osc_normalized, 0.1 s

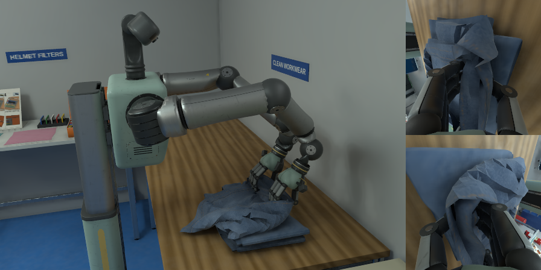R 487 -164 898, -52 2 -85, -85 -1 52, 15, tips 0 -31 145, 23 0 146, 0 2 147, -23 -3 145. L 486 2 893, -51 2 -86, 86 0 -51, 12, tips 0 13 143, 23 -14 146, 0 -17 147, -23 -15 146. Base. Camera 16 -1238 1558, 19 93 -32, 98 -22 -5

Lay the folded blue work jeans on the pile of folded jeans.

[0.009, 0.000, -0.001, 0.002, -0.051, 0.001, 0.97, 0.000, -0.021, 0.020, 0.000, 0.076, 0.019, 0.000, 0.075, 0.018, 0.000, 0.075, 0.019, 0.006, 0.001, -0.010, 0.006, -0.042, 0.007, 1.00, 0.000, 0.014, 0.001, 0.000, -0.007, 0.001, 0.000, -0.006, 0.000, 0.000, -0.006, 0.000, 0.000, 0.000, 0.000]
